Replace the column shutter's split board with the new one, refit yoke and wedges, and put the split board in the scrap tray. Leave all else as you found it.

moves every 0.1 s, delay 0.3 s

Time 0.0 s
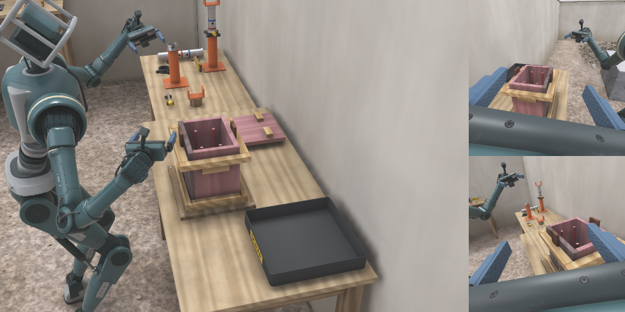C534 R440708591512508599599490488110e379756545 L415693740543508410412523459110e340741768

hold
B500499500
B499495499
B497490499
B495485499
B494480498
B493476497
B492472497
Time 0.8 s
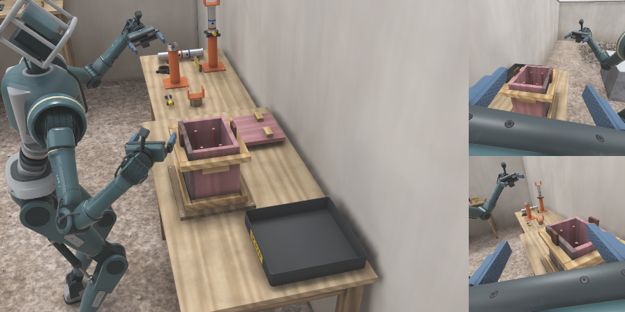C534 R440708588513508599599490488110e380756541 L415694737543508410411523459110e340741764

B491469497
B490467497
B489465497
B489464496
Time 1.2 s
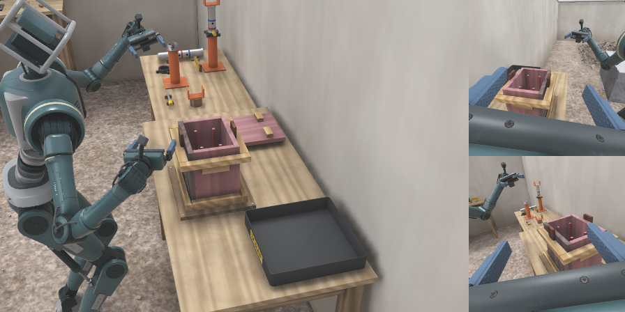C534 R441708576513508599599490487110e380756528 L417693724542508410411523460110e343741752

B489463496
B489464496
B489464496
B490466496
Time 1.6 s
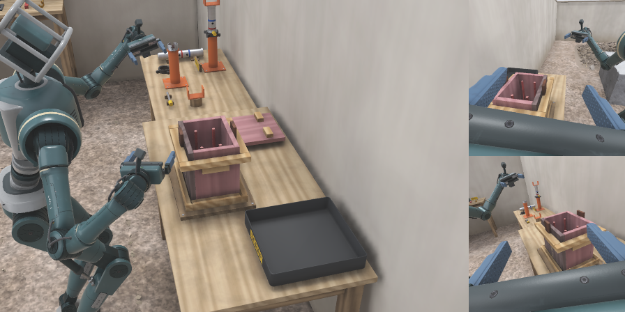C534 R442708559514508599599490486110e381756511 L420693707541508409411523461110e346741736

B491468497
B492471497
B492474498
B493478498
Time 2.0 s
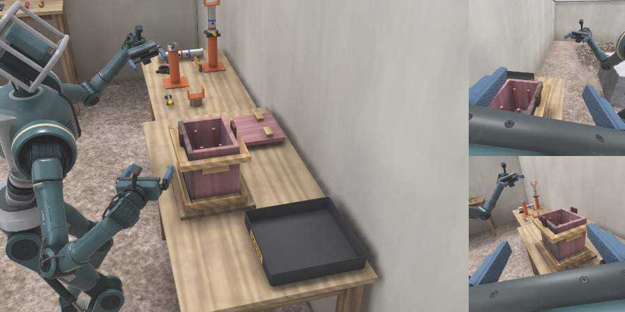C534 R443708541516508598598490485110e381756495 L423693690540508409410523462110e349741720

B495482498
B496487498
B498492499
hold
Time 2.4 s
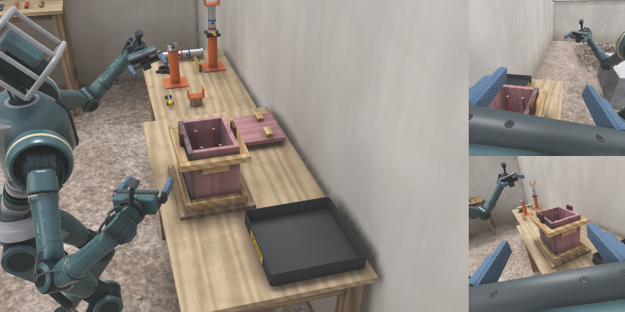C534 R443708528516508598598490484110e382756485 L425693677540508409410523463110e351741710

hold
hold
hold
hold
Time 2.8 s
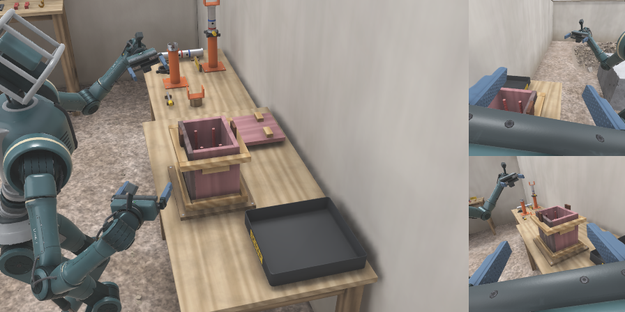C534 R444708526517508598598490484110e382756482 L425693675540508408410523463110e351741707

hold
hold
L504500500496499500475
L508501501490498501500
L512501501484497501500
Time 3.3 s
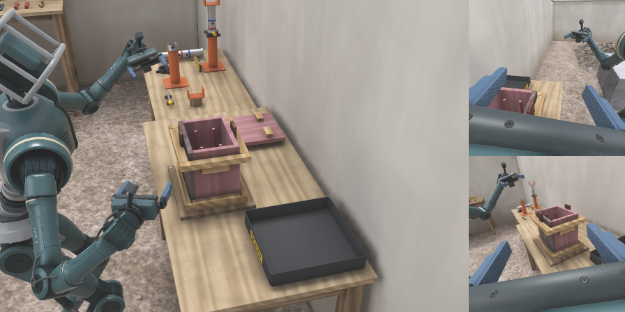C534 R444708526517508598598490484110e382756482 L425693675540508408410523463110e351741708

L515499501480497501500
L517499501477497502500
L518499501476496502500
L518499502475495502500
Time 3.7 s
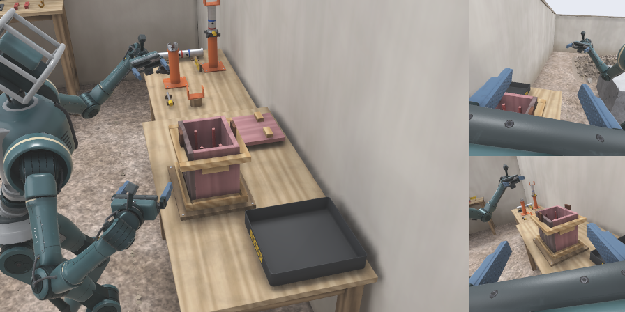C534 R444708526517508598598490484110e382756482 L429693676542492410411515457087e352747703

L518500501476494502500
L518500501476493503500
L518500502476492503500
L519501502477491504500
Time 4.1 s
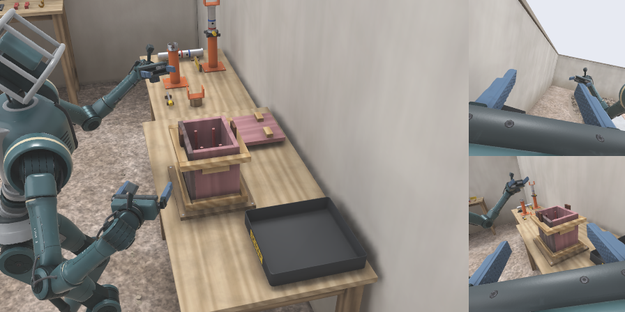C534 R444708526517508598598490484110e382756482 L437693676548462421414495450085e353758693

L520501501478490504500
L520502501478489504500
L520504501479487504500
L521505500480486505500
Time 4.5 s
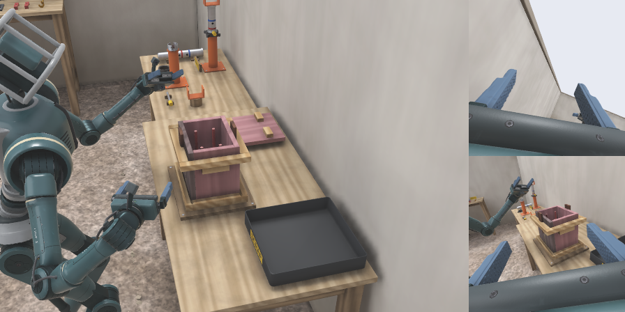C534 R444708526517508598598490484110e382756482 L446693677560439448422470445085e354766680

L523506499482484505500
L524508498484482506500
L525510496488480508500
L526513494493479510500
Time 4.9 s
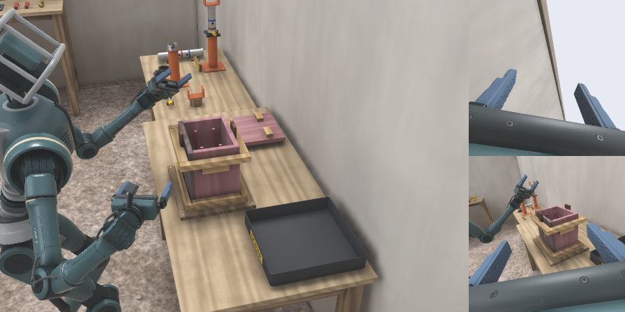C534 R444708526517508598598490484110e382756482 L454694677570432478434450443085e355772666

L527514492498479511500
L526515490504481514500
L523516490509484516500
L521520492512488519500
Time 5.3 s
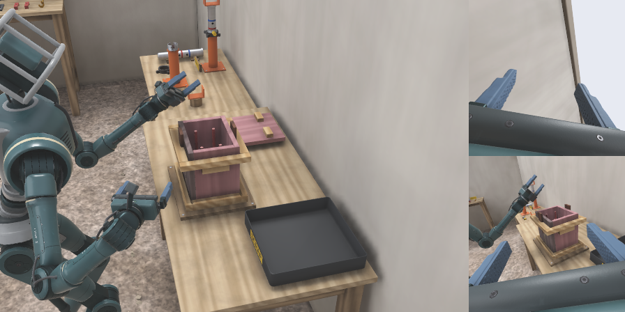C534 R444708526517508598598490484110e382756482 L466699675580442513463434434085e359772659

L520519489513492520500
L518518489513494520500
L516518490513496521500
L515517490513498522500
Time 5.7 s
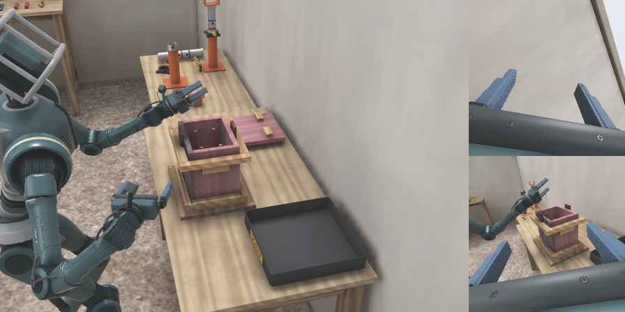C534 R444708526517508598598490484110e382756482 L475706670588459522491439421085e363763677

L513517490513500522500
L512518490512501522500
L511519491511502522500
L511518491510502523500
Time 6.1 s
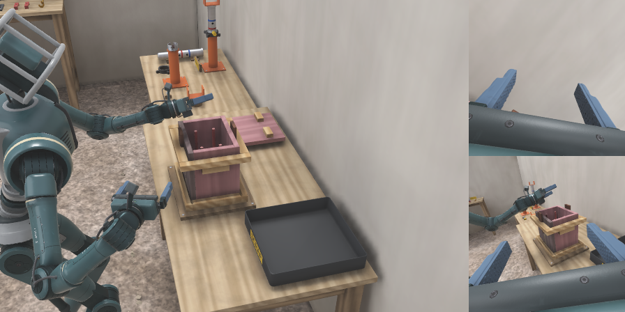C534 R444708526517508598598490484110e382756482 L482714666596484521512456411085e369752687

L510518490509503524500
L509519489508503524500
L507520491507503523500
L506519491505503523500
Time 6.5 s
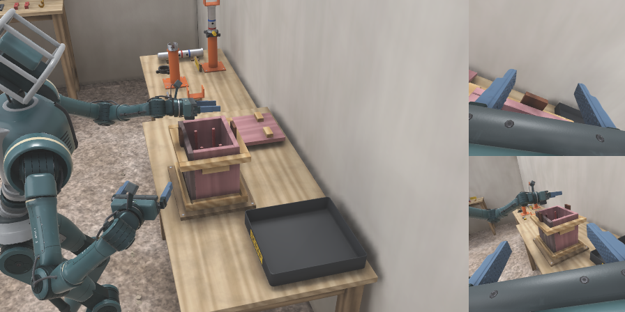C534 R444708526517508598598490484110e382756482 L487722663597514520522478405085e376740690

L505518492504502521500
L503514493503500515500
L501511496501498510500
L500506498500498505500
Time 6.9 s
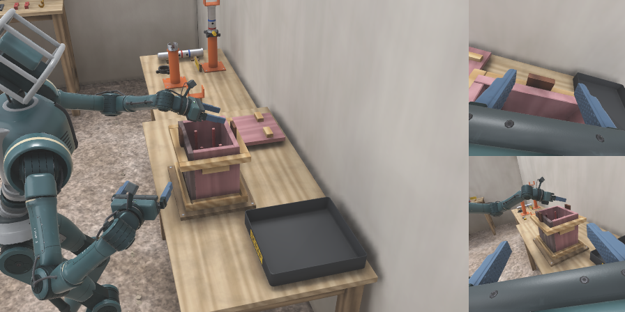C534 R444708526517508598598490484110e382756482 L490731659588544519523495403085e384731687

hold
hold
hold
L505506506
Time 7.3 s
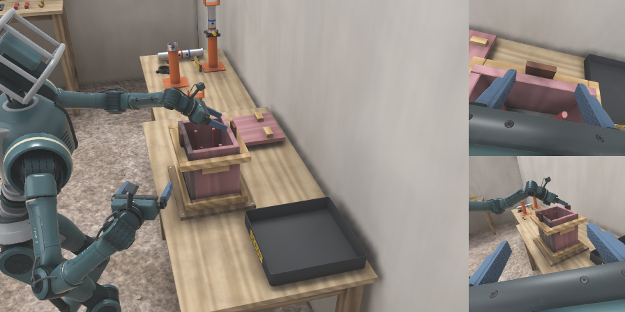C534 R444708526517508598598490484110e382756482 L491734657581554521525500403085e386729685

L511513511500500500485
L514516511
L515514507500500499500
L515511505
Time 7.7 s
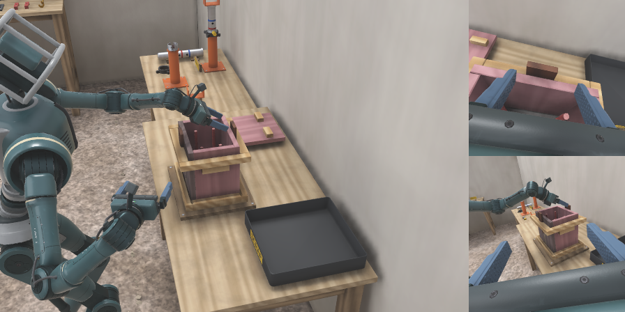C534 R444708526517508598598490484110e382756482 L493737660581554521526500403082e386729684

L514509504
L508505502
hold
L500500500
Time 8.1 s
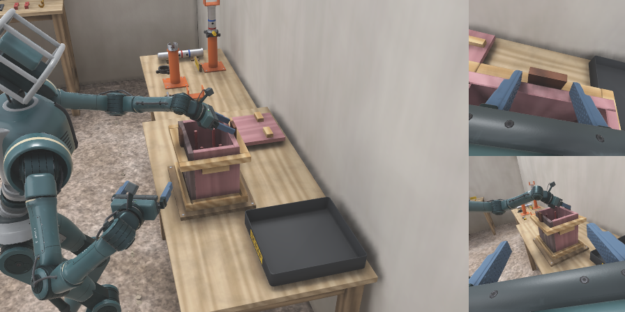C534 R444708526517508598598490484110e382756482 L499742662581554521526500403070e388729681

L500500500500500500460
L500500500500500500460
L500500500500500500460
L500500500500500500460
L500500500500500500460
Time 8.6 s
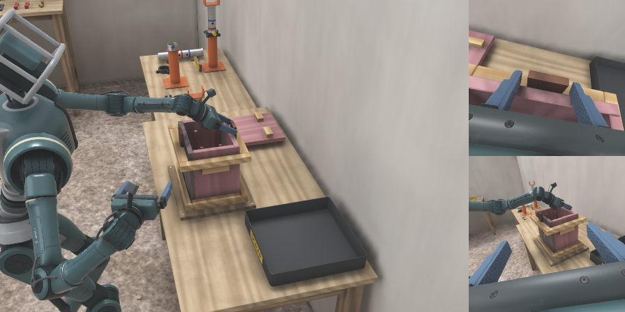C534 R444708526517508598598490484110e382756482 L500743663582554521526500403065e388729681

L500500500500500500490
L500498500500500500490
L500486500500500500490
L500471500
L500458500e507483498
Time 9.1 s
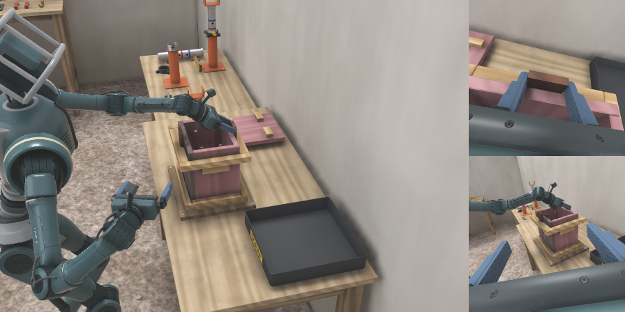C534 R444708526517508598598490484110e382756482 L500743663582554521526500403053e388729681

L500449500499499500500
L499446501496497501500
R501500502500500500475 L497447505493494502500
R506497512500500501500 L493452510489491503500
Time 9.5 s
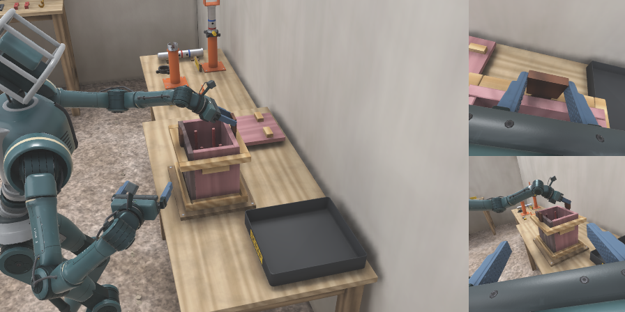C534 R444708526517508598598490484110e382756482 L500729663582554521526499403053e391722681

R512494525500499502500 L489458517487489504500
R517490537501496505500 L484469525486489504500
R518487545502492508500 L481479530485489504500
R516484549502490510500 L478490535485489503500
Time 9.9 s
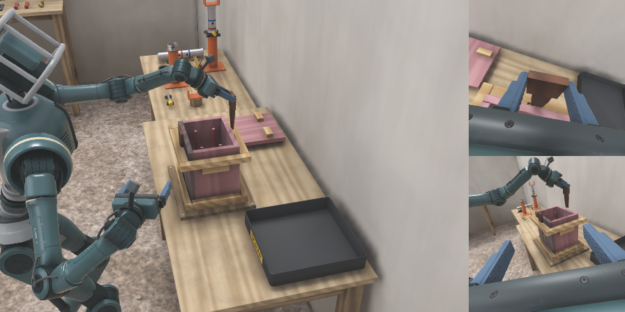C534 R445707530516508598598491485091e384754482 L498707666577559522536488407053e394709679

R512482550501490512500 L475498537485489503500
R507481551499491514500 L473507539485489504500
R504480551497493515500 L472513540485490504500
R501482549494497514500 L473518538486490504500
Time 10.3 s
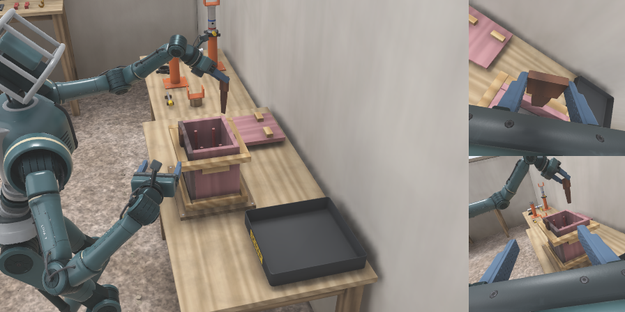C534 R452701550503507600600504497085e397744479 L489699679571568520551471419053e390707686

R497484547492501514500e528467504 L473521536487490504500
R495486546490504514500e529474511 L473525534487489504500
R493488546489506513500e531478518 L472528535486489504500
R491490545488508512500 L472531533486489504500
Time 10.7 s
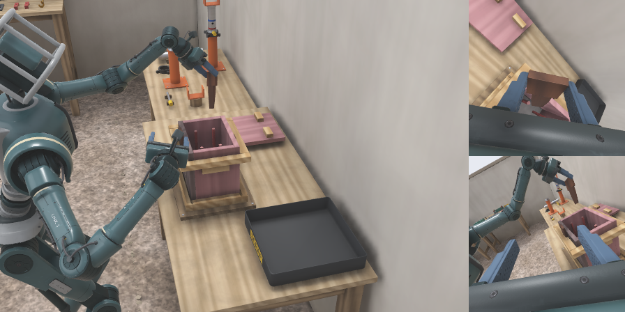C534 R453694571492514599597525504085e411728479 L477705696564575515564458436053e383713696

R490493543488510511500 L472532531486489504500
R490495540488511509500 L473534528486488505500
R489498538488512508500 L474535526486488505500
R489501536488514506500 L474536522486488505500
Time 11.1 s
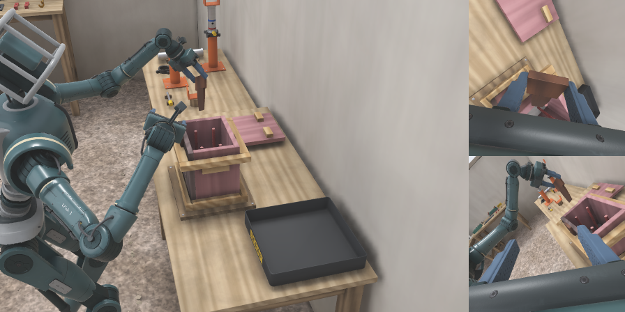C534 R450689591498529596590543489085e424718488 L464718710558581508576450458053e373722703

R489503535488514505500 L474536520486488505500
R490506534489515504500 L474536518487488505500
R490509533489515503500 L474537516487488505500
R491512532489515501500 L474537513487488505500
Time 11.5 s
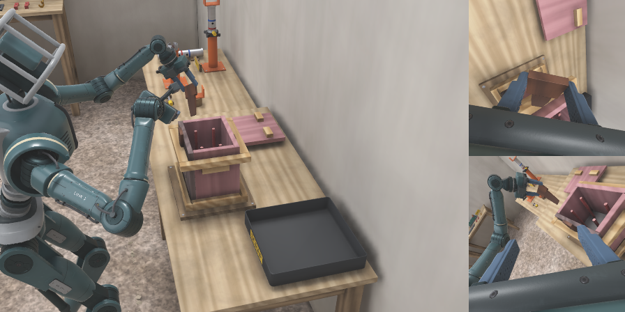C534 R445689607511547588581547465085e435709502 L453733721551586500585449483053e363730707

R492514532490516500500 L474537512486488505500
R492517531491516498500 L475538511486488505500
R493520529491516496500 L475539509487488506500
R495524528491516493500 L474539507487488506500
